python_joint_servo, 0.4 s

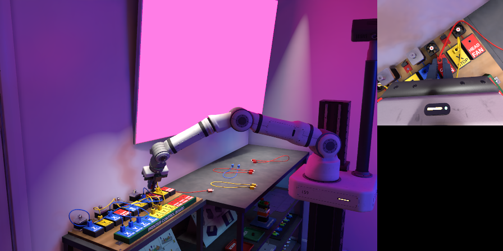R joints 53 68 50 -37 54 87, 440 -685 88, -26 -46 -85, -87 50 0, 11. Torso joints 557. Base. Camera 1651 300 654, -83 -53 -18, -54 84 0
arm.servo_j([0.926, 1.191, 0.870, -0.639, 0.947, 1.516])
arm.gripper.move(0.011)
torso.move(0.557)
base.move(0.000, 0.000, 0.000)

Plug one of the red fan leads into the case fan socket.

arm.servo_j([0.927, 1.200, 0.870, -0.641, 0.937, 1.520])
arm.gripper.move(0.000)
